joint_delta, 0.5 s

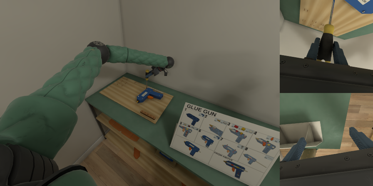R joints 101 81 -89 110 -84 100 -150, 645 -560 1167, 0 0 -100, 0 -100 0, 110. L joints 94 24 -110 76 69 -112 -39, 918 235 1005, -3 75 -66, -100 -3 0, 33. Torso joints 711. Base. Head 20 40. Camera 144 25 1480, 71 26 -65, 34 -94 -1

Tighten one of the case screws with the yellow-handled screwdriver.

R500500500501500500501500 L528478433485565539524486 B500500500
